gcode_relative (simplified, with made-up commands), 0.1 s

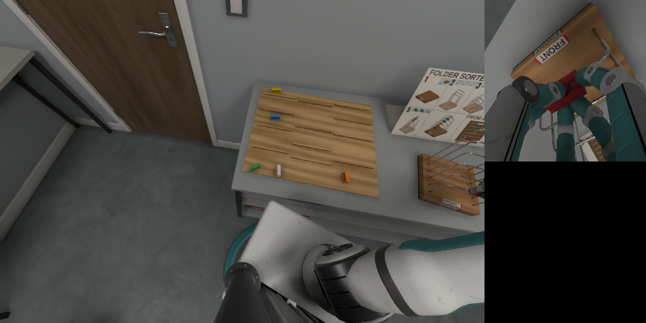R 533 -375 158, 20 2 -98, 97 11 20, 10, tips 0 -13 146, 29 -9 150, 7 11 149, -7 11 149, -27 -8 150. Base. Camera -5 214 765, 37 21 -90, 49 -87 0

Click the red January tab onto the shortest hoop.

G91 G1 X5.1 Y-2.9 Z-2.0 A-0.1 B-0.4 C1.0 S0.0
